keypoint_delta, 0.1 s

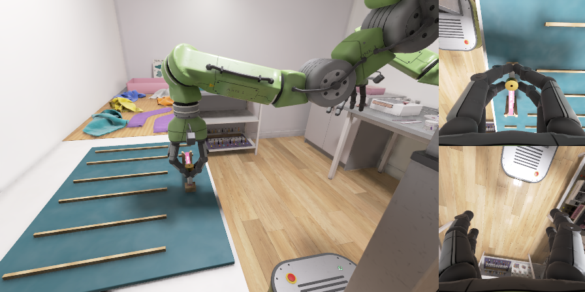R 500 199 760, 0 100 0, -89 0 -46, 126, tips 18 -74 147, 18 74 147, -18 74 147, -18 -74 147. L -74 289 446, 0 100 0, -98 0 -21, 0, tips 19 8 146, 18 -5 146, -18 -17 146, -18 17 146. Base. Camera 370, 1 44 90, 100 -2 0

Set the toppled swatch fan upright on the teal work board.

R500500500 L501502500495499499503499501t500497499i500504498m500503499r500497499
